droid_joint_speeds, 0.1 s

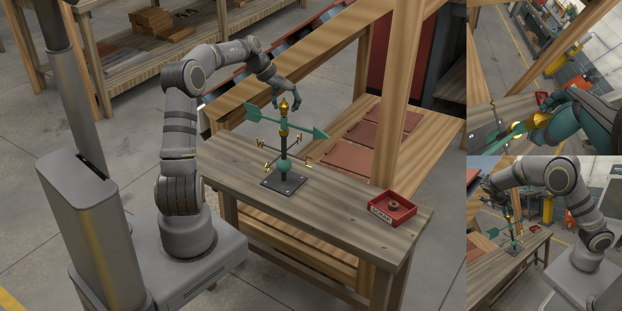R joints -47 33 -31 76 -21 68 84, 548 125 1040, 0 0 -100, 56 -83 0, 40, tips 13 13 104, 18 64 105, 3 66 105. Torso joints 549. Base. Camera -363 -721 1758, 51 63 -58, 74 -67 -6

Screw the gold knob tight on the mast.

[0.59, -0.62, 0.49, 0.72, 0.28, -1.29, -2.08, 0.52, 0.000, 0.000, 0.000, -0.009, -0.010, -0.003, 0.000, 0.000, 0.000, 0.000, 0.000, 0.000, 0.00]
